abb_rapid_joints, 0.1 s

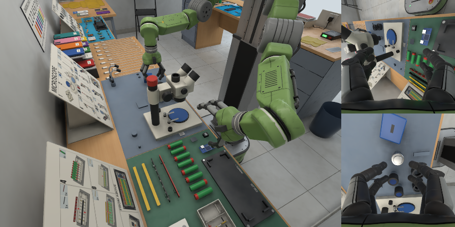R joints -12 -16 49 59 144 112 -20, 454 -115 81, 0 0 -100, -100 7 0, 46, tips 18 -31 146, 18 31 147, -18 31 147, -18 -31 147. L joints 45 13 43 30 144 160 -18, 436 371 180, -1 -71 -71, 1 71 -71, 108, tips 19 62 147, 18 -62 147, -18 -62 147, -18 62 147. Torso joints 839. Base. Camera 724 672 614, -31 -65 -70, -90 43 0
T_ROB_R: MoveAbsJ [-12.1,-16.3,49.2,58.8,143.9,111.8,-20.5], vmax, fine, tool0;
T_ROB_R: g_MoveTo 46.4;
T_ROB_R: Set_thumb [18.2,-31.3,146.3];
T_ROB_R: Set_index [18.4,31.2,146.6];
T_ROB_R: Set_middle [-18.4,31.1,146.7];
T_ROB_R: Set_ring [-18.4,-30.9,146.6];
T_ROB_L: MoveAbsJ [44.6,12.8,43.1,30.4,143.8,159.7,-18.1], vmax, fine, tool0;
T_ROB_L: g_MoveTo 107.8;
T_ROB_L: Set_thumb [18.6,62.0,146.7];
T_ROB_L: Set_index [18.4,-61.8,146.7];
T_ROB_L: Set_middle [-18.4,-62.3,146.6];
T_ROB_L: Set_ring [-18.4,62.4,146.6];
Set_torso [838.7];
Set_base [0.0,0.0,0.0];

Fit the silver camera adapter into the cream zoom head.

T_ROB_R: MoveAbsJ [-12.3,-16.3,49.1,58.4,144.2,111.1,-23.3], vmax, fine, tool0;
T_ROB_R: g_MoveTo 46.0;
T_ROB_R: Set_thumb [18.2,-31.1,146.3];
T_ROB_R: Set_index [18.4,30.9,146.7];
T_ROB_R: Set_middle [-18.4,31.4,146.7];
T_ROB_R: Set_ring [-18.4,-31.2,146.7];
T_ROB_L: g_MoveTo 107.6;
T_ROB_L: Set_thumb [17.9,62.4,146.8];
T_ROB_L: Set_index [18.4,-61.6,146.7];
T_ROB_L: Set_middle [-18.4,-62.1,146.7];
T_ROB_L: Set_ring [-18.4,62.7,146.5];
Set_base [-0.1,-0.2,0.0];
